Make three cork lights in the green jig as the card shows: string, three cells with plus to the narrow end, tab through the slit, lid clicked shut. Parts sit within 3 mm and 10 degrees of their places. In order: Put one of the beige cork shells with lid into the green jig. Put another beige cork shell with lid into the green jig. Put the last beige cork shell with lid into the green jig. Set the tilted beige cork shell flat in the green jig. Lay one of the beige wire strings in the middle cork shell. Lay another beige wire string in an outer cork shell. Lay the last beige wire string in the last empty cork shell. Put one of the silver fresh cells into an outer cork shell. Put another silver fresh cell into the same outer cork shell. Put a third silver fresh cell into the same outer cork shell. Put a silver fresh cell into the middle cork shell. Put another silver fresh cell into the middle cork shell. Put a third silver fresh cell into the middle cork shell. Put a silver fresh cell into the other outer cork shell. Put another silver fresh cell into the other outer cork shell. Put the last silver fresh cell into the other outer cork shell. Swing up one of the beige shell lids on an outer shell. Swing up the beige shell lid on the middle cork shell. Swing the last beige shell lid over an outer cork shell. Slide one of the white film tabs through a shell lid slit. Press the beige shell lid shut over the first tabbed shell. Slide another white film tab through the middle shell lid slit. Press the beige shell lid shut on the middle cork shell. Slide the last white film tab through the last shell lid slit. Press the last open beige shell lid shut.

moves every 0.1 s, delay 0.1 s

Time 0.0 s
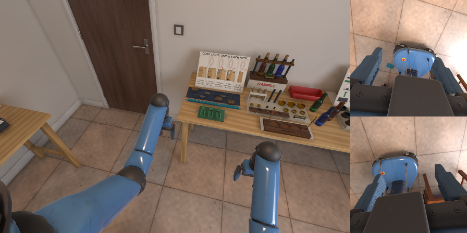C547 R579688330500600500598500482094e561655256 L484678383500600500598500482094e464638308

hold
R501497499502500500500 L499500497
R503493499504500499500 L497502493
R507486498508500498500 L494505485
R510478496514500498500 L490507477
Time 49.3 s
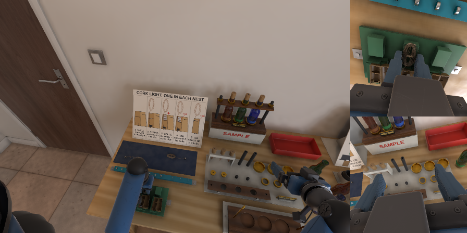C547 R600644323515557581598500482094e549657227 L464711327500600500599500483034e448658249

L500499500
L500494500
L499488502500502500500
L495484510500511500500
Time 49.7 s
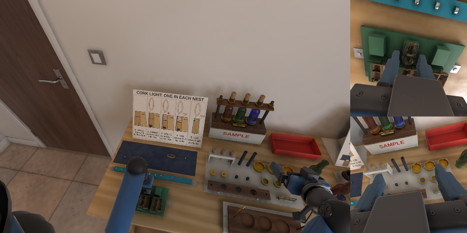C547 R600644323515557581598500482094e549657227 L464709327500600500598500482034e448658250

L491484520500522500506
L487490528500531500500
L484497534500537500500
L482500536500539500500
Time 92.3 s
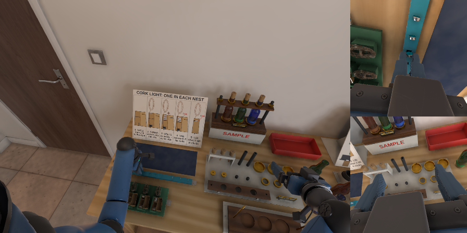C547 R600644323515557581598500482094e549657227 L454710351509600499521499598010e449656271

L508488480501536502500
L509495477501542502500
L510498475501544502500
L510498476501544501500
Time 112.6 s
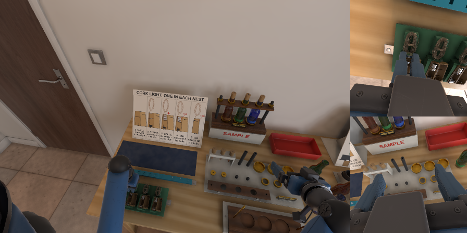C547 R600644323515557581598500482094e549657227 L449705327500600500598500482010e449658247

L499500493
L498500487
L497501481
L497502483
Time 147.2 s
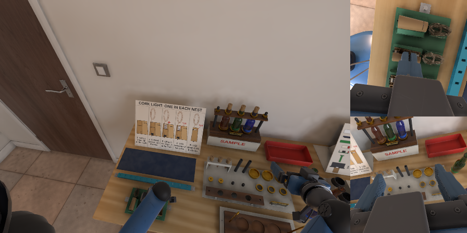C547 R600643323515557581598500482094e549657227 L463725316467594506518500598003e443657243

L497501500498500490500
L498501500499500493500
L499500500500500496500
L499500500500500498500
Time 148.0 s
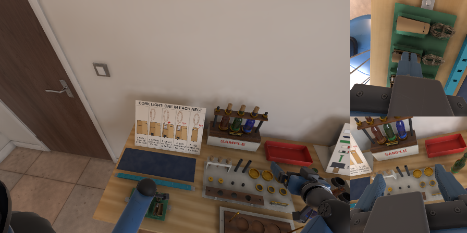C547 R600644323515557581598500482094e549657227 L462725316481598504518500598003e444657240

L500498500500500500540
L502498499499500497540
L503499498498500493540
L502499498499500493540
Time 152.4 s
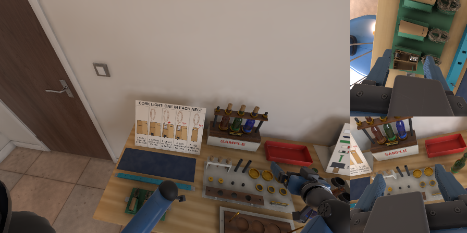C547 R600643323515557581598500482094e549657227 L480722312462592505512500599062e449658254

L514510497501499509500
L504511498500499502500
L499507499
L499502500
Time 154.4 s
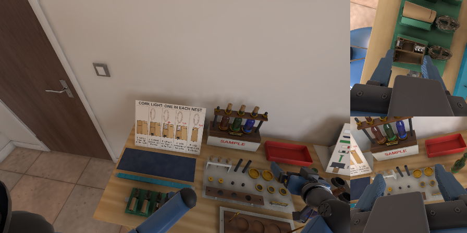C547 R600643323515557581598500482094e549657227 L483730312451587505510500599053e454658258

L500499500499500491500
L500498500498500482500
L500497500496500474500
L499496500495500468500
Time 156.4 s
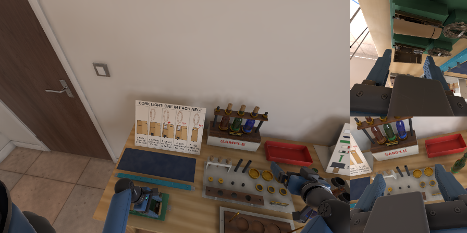C547 R600644323515557581598500482094e549657227 L478725312544589492518500598061e448656238

L491498498504500526460
L494500498504500524500
L497501498504500519460
L499501498503500512467
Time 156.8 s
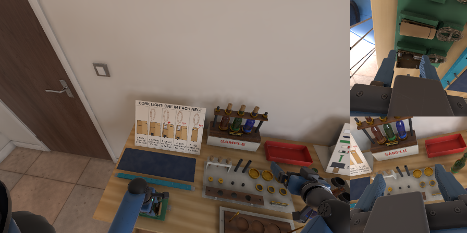C547 R600644323515557581598500482094e549657227 L474725311509600498518500598032e443656238

L500502498501500506500
L501503498500500503500
L501504499
L501505500
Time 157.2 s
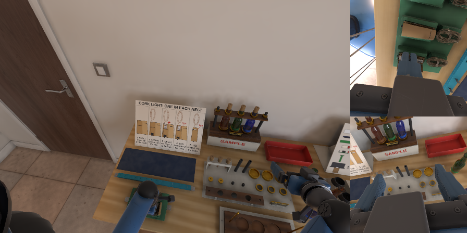C547 R600644323515557581598500482094e549657227 L474726311500600500518500598002e442656238

L501505500
L501504500
L500504500
L500504499
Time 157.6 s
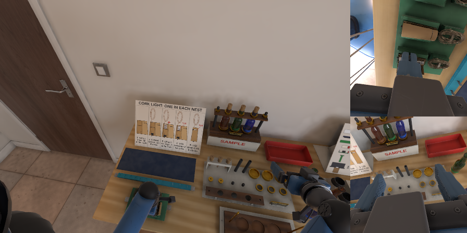C547 R600644323515557581598500482094e549657227 L475728311500600500518500598002e442656239

L500503499
L500502500
L500502500
hold
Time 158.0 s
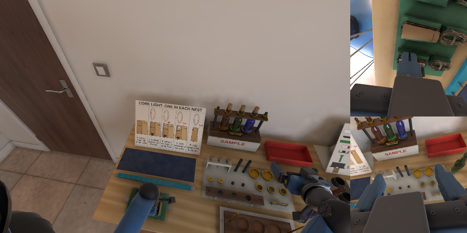C547 R600644323515557581598500482094e549657227 L475729311500600500518500598002e442656239

hold
L500494500
L502488500500500501500
L509485503501500506500
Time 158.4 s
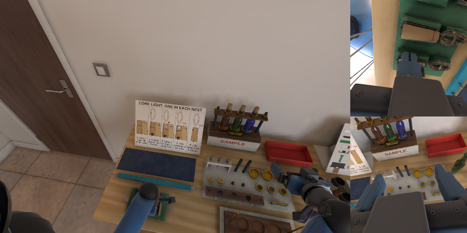C547 R600644323515557581598500482094e549657227 L475728311500600500518500598002e442656239

L517485505502500513500
L523494503504500523500
L525504500505500531500
L516506500506501535500
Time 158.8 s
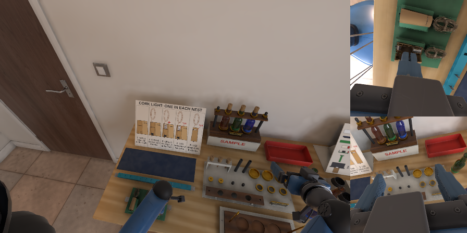C547 R600643323515557581598500482094e549657227 L483724312474596504518500598002e448658252

L505505500506500535500
L500503500505500528500
L499501499503500519500
L497501499502500509500
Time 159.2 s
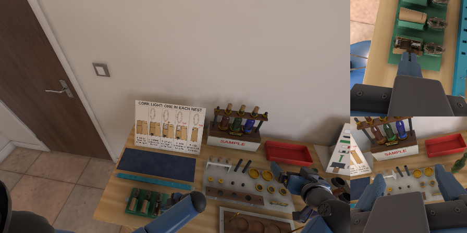C547 R600644323515557581598500482094e548657227 L485726312433573512518500598002e463656263

L496502500
L495500500499500499500
L494498501499500497500
L494497501499500494500
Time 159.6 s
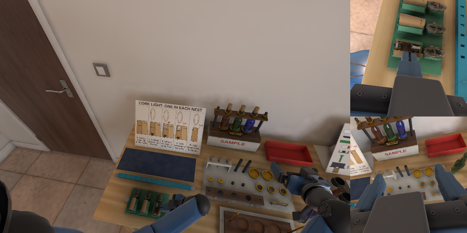C547 R600643323515557581598500482094e549657227 L484726312430571512518500598002e462656262

L494497501498500491500
L494497501498500489500
L493498501498500487500
L493499501497500485500
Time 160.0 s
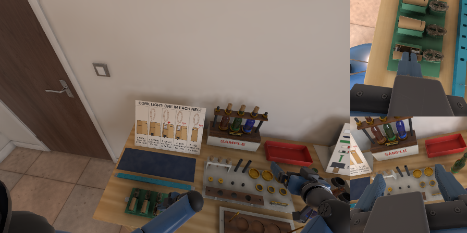C547 R600644323515557581598500482094e549657227 L481725312441580510518500598002e453658257

L494500501497500484500
L494500501497500483500
L494501501497500484500
L495501501498500486500
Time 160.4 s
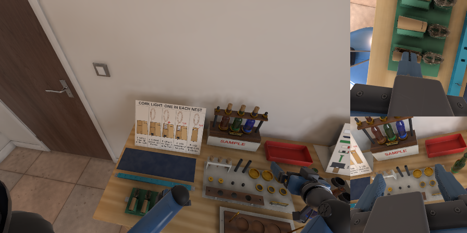C547 R600644323515557581598500482094e549657227 L478725313463593506518501598002e446658250

L497501501499500488500
L497501500499500490500
L498501500499500493500
hold
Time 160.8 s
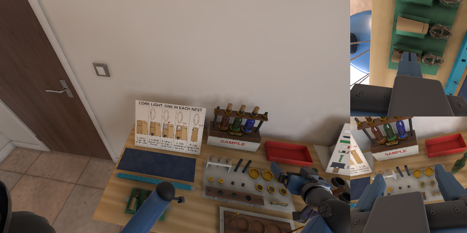C547 R600644323515557581598500482094e549657227 L477725313480598504518500598002e443657245

hold
L500493500500501500500
L501488503500504499500
L507491512499518498500
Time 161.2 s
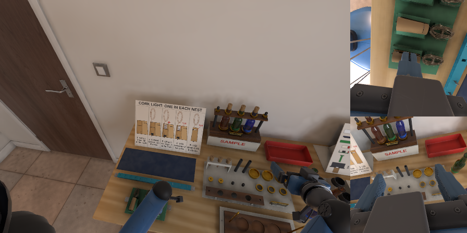C547 R600644323515557581598500482094e549657227 L477723313481598504519500598002e443657245

L513497522498533497512
L517500527497541496500
L518501529497543495500
L519501529496544496500
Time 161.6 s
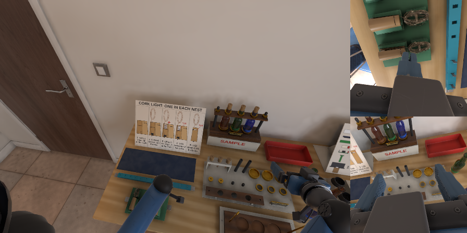C547 R600643323515557581598500482094e549657227 L483722323490599508564501577005e448658251

L518502528496545497500
L518502528495546497500
L517502528495544498500
L517506528496538499500
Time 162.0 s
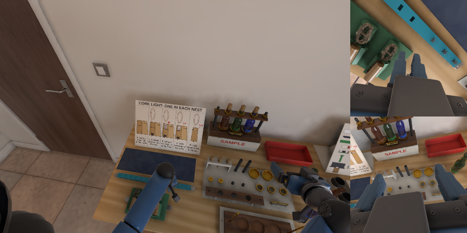C547 R600643323515557581598500482094e549657227 L490723336499600504598500519014e455657265

L516511526497530500500
L512512520498518500500
L507510512499507500500
L503505505
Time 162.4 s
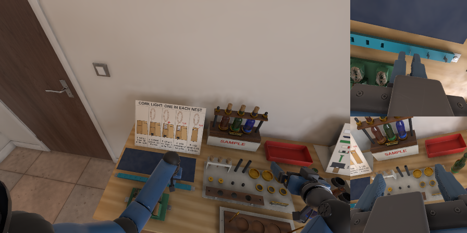C547 R600644322515557581598500482094e549657227 L496728345500600500598500482014e461654276

hold
hold
hold
L500503500
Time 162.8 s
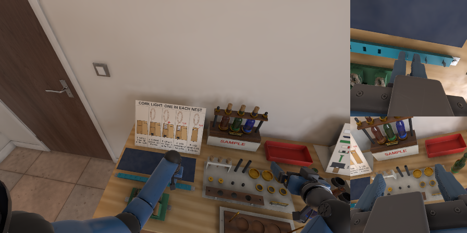C547 R600643323515557581598500482094e549657227 L497729346500600500598500482014e461654277

L500507500
L499508499
L499506499
L499503499
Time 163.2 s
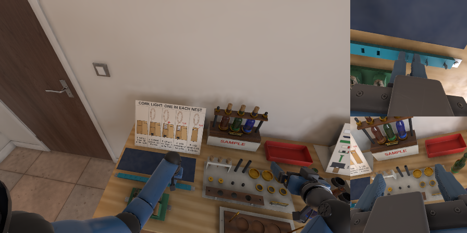C547 R600644323515557581598500482094e549657227 L497731346500600500598500482014e461654277

L500501500
hold
L500500500500500500486
hold
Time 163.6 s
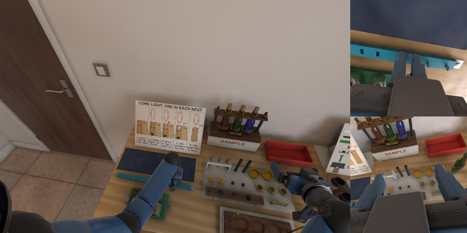C547 R600644323515557581598500482094e549657227 L497732346500600500598500482014e461654277

hold
hold
hold
hold
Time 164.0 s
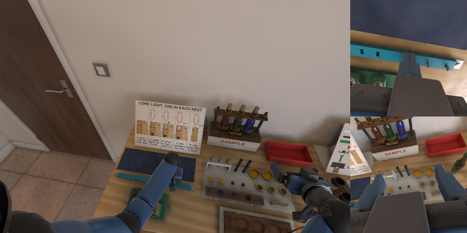C547 R600644323515557581598500482094e549657227 L497732346500600500598500482000e461654277

hold
hold
L500493500
L500485499500499500500
L498474497500495500500
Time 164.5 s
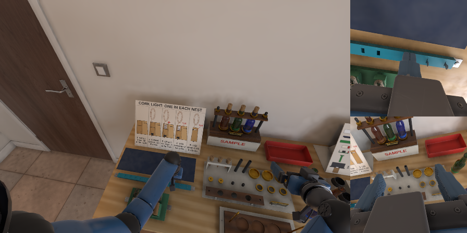C547 R600644323515557581598500482094e549657227 L497729346500600500598500483000e461654276

L495467493500488499500
L489475485500474498500
L484487477500462498500
L482494474500456498500
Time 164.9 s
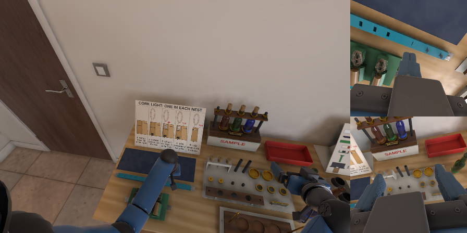C547 R600644323515557581598500482094e549657227 L492718340502600501598498519000e456656267

L482497474501455498500
L482498474501456498500
L482498475501456498500
L482498475502456499500
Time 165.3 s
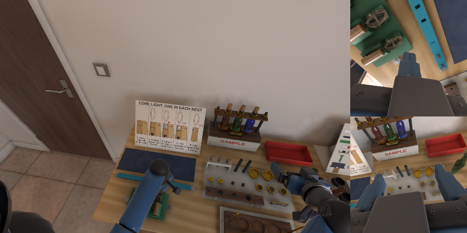C547 R600644323515557581598500482094e549657227 L484717328504600505565494576000e449658253

L481499475502458499500
L483501476501467499500
L485505479501478500500
L490507486501489500500
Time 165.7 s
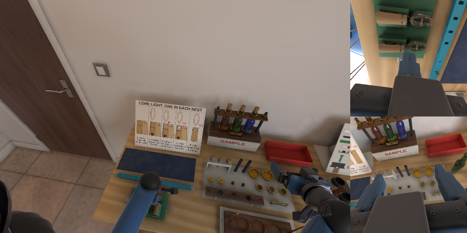C547 R600643323515557581598500482094e549657227 L477718318502600509520491598000e443657240

L496508494500497500500
L499505499
hold
hold
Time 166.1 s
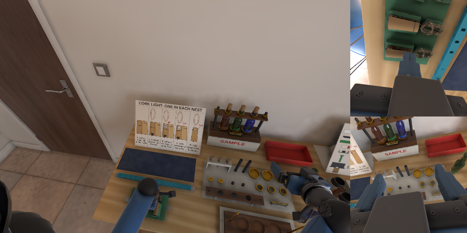C547 R600644323515557581598500482094e549657227 L476720317502600509517491598000e442656239

hold
hold
hold
hold
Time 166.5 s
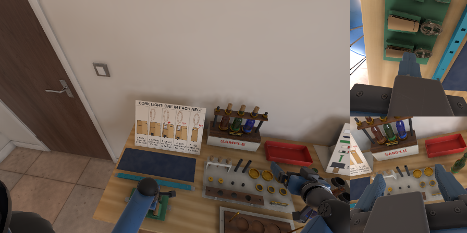C547 R600644323515557581598500482094e549657227 L476720317502600509518491598000e442656239

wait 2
L500500500500498500500
L500500500500497500500
L500500500500498500500
hold
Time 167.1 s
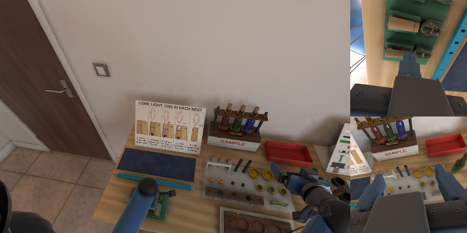C547 R600644323515557581598500482094e549657227 L476720317501600509515491598000e442656239

hold
R500501500 L500501500
R500504500e500504500 L500504500e500504500
R500506500e500507500 L500506500e500507500
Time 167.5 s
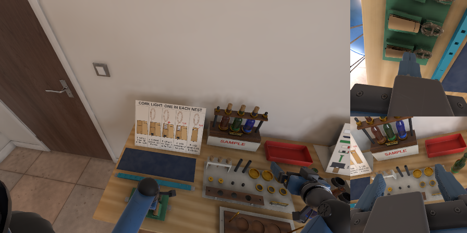C547 R600644323515557581598500482094e549657227 L476720317501600509515491599000e442656239

R500504500e501506501 L500504499e500506500
hold
hold
L500500500
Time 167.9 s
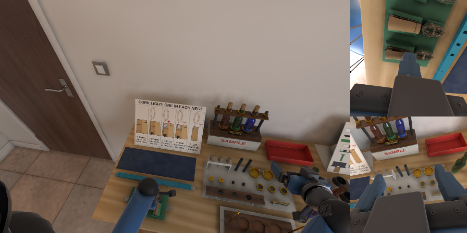C547 R600643323515557581598500482094e549657227 L476720317501600509515491599000e442656239

R500503499 L500503500
R500507500e499507499 L500507500e500507500
R500508500e501510501 L500508500e500510500
R500505500e501507501
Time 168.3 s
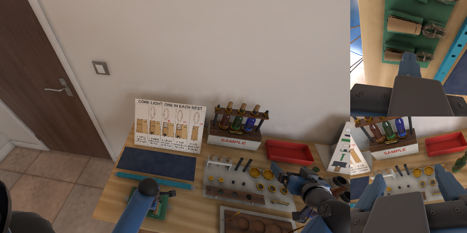C547 R600644323515557581598500482094e549657227 L476720317501600509515491599000e442656239

hold
hold
hold
hold
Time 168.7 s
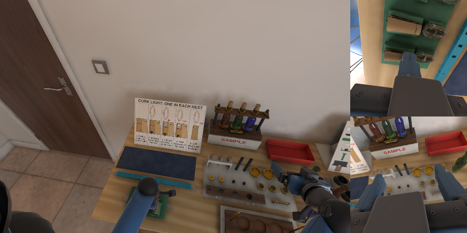C547 R600644323515557581598500482094e549657227 L476720317501600509515491599000e442656239

L500502499
R500501500 L500503499
R500502500 L500504499
hold
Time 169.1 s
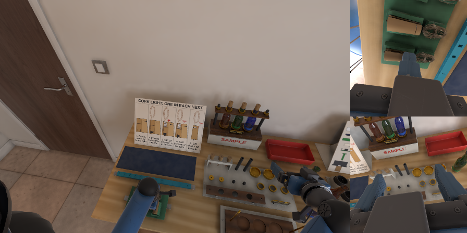C547 R600644323515557581598500482094e549657227 L476720317501600509515491598000e442656239

hold
L500500499
hold
hold
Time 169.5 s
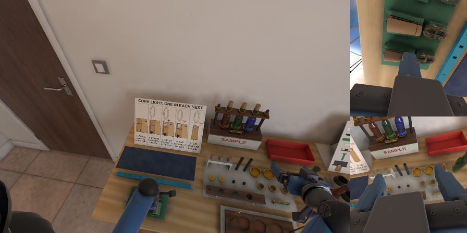C547 R600644323515557581598500482094e549657226 L476720317501600509515491599000e442656239

L500500500496502500500
L500499501493503501500
L500501501494502501500
L500502501496501501500
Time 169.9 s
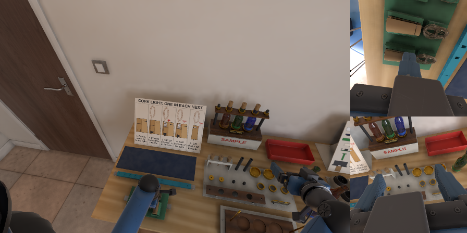C547 R600644323515557581598500482094e549657226 L476721317501600502518498598000e444657242

L500501501
hold
hold
L500500500500500500510
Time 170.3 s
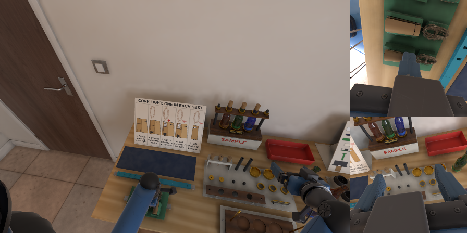C547 R600644323515557581598500482094e549657227 L476721317500600500518500598000e445657244

hold
hold
hold
hold
hold
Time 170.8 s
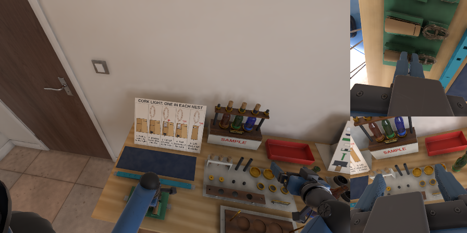C547 R600644323515557581598500482094e549657227 L476721317500600500518500598010e445657244

hold
L500501500
L499502500
L499503500
L499504500
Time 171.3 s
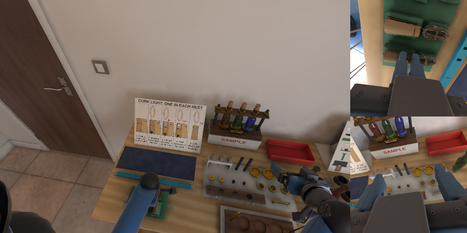C547 R600644323515557581598500482094e549657226 L476722317500600500518500598010e445657244

L499504500
L499504500
L499504500
hold
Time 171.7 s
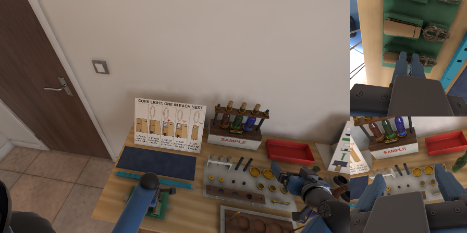C547 R600644323515557581598500482094e548657227 L475722318500600500518500598010e445657244

R499500501
hold
hold
L499499500
L500494500
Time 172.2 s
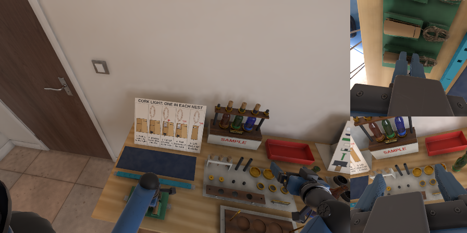C547 R600644323515557581598500482094e548657227 L475722318500600500518500598010e445657244

L504488504500507500500
L510485509500517500504
L517489515501528500500
L522497519501536500500
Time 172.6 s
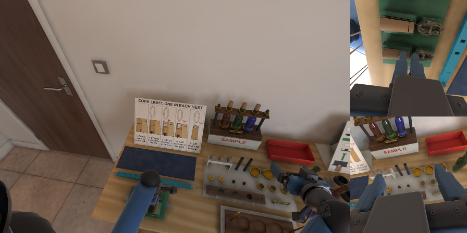C547 R600644323515557581598500482094e549657227 L478717320500600500535500594010e447658248

L525501521500540500500
L525502522500541500500
L525501522500541500500
L525501521500540500500
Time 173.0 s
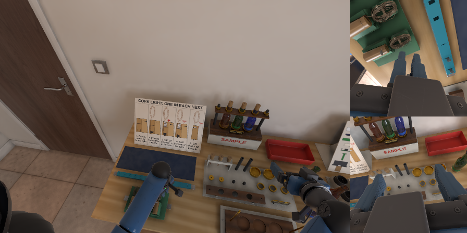C547 R600644323515557581598500482094e549657226 L489718329500600500582500557014e452657260

L525501521500541500500
L524502521500541500500
L524506521500534499500
L523511520500524499500
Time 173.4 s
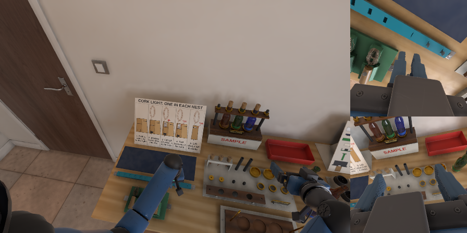C547 R600644323515557581598500482094e549657226 L500719339500600500600500500014e460655272

L517512515500514500500
L511510509
L505505503
L501501500
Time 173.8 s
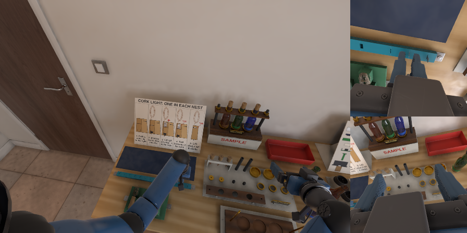C547 R600644323515557581598500482094e548657226 L507724344500600500598500482014e464653277

hold
L499500500
hold
hold
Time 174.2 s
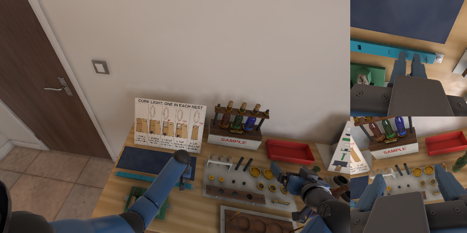C547 R600644323515557581598500482094e549657227 L507724344500600500598500482014e464653278

L500503500
L500506500
L500507500
L500506500
